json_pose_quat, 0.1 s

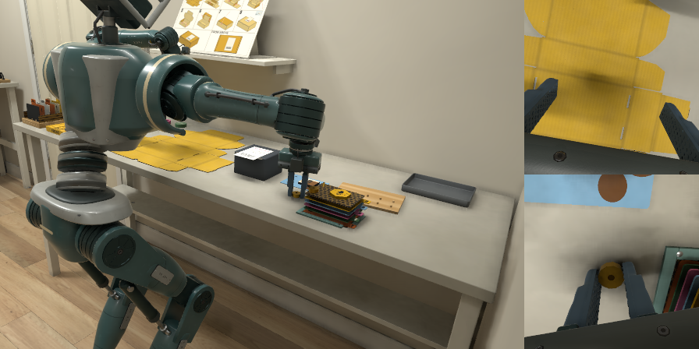R 321 -398 815, -1 1 -100, 32 -95 -1, 25. L 400 139 1005, 38 1 -93, 3 -100 0, 110. Base. Camera -566 -916 1251, 76 55 -35, 60 -80 5
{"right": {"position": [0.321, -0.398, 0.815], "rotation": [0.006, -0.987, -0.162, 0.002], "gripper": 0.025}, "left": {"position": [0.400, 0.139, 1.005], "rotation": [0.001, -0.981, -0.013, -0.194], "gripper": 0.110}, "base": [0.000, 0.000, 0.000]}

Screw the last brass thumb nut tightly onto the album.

{"right": {"position": [0.321, -0.399, 0.838], "rotation": [0.005, -0.950, -0.313, 0.002], "gripper": 0.017}, "left": {"position": [0.400, 0.139, 1.006]}}
